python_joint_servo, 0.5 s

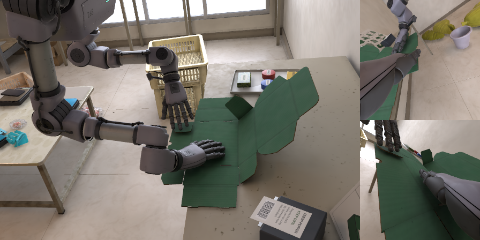R joints -19 -3 103 50 -60 -71, 335 -101 758, 14 29 -95, 57 76 32, 30, tips 56 104 75, 30 143 97, 5 153 102, -20 145 97, -44 122 85. L joints -34 -8 124 31 -79 -77, 206 133 793, 2 -4 -100, -37 93 -4, 28, tips 56 -104 74, 30 -141 100, 5 -154 102, -20 -144 98, -44 -120 88. Torso joints 532. Base. Camera 574 -929 1512, -26 80 -54, 96 23 -13
right.servo_j([-0.324, -0.057, 1.795, 0.872, -1.041, -1.236])
right.gripper.move(0.030)
right.move_thumb(0.056, 0.104, 0.075)
right.move_index(0.030, 0.143, 0.097)
right.move_middle(0.005, 0.153, 0.102)
right.move_ring(-0.020, 0.145, 0.097)
right.move_little(-0.044, 0.122, 0.085)
left.servo_j([-0.598, -0.143, 2.162, 0.548, -1.373, -1.347])
left.gripper.move(0.028)
left.move_thumb(0.056, -0.104, 0.074)
left.move_index(0.030, -0.141, 0.100)
left.move_middle(0.005, -0.154, 0.102)
left.move_ring(-0.020, -0.144, 0.098)
left.move_little(-0.044, -0.120, 0.088)
torso.move(0.532)
base.move(0.000, 0.000, 0.000)

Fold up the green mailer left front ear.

right.servo_j([-0.302, -0.104, 1.761, 0.733, -1.098, -1.189])
right.gripper.move(0.015)
right.move_thumb(0.057, 0.103, 0.075)
right.move_middle(0.005, 0.134, 0.119)
right.move_ring(-0.018, 0.128, 0.112)
left.servo_j([-0.650, 0.062, 2.222, 0.766, -1.273, -1.245])
left.gripper.move(0.029)
left.move_index(0.030, -0.143, 0.097)
left.move_middle(0.005, -0.155, 0.099)
left.move_ring(-0.020, -0.145, 0.097)
left.move_little(-0.045, -0.122, 0.085)
torso.move(0.531)
